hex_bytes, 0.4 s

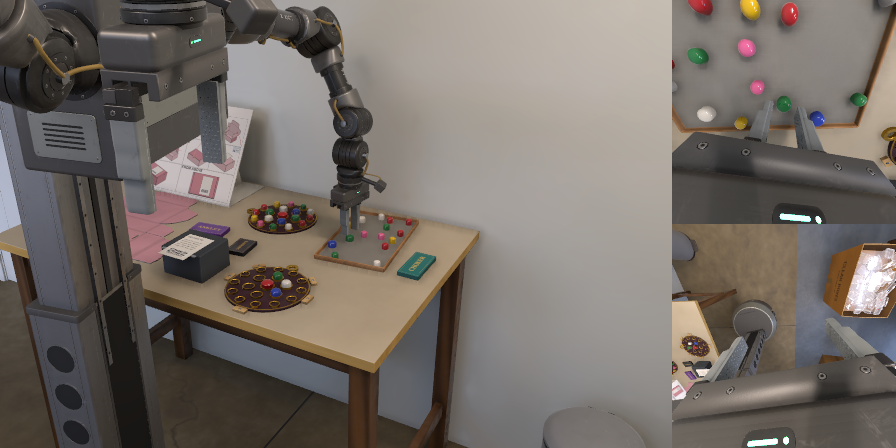R -129 188 510, 0 100 0, -30 0 -96, 110. L 39 736 1566, 1 100 0, -62 0 -79, 31. Base. Camera 779, 0 42 91, 100 0 0

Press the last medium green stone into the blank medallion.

8008008008008008000008078088E07FE7E5801B74800800800
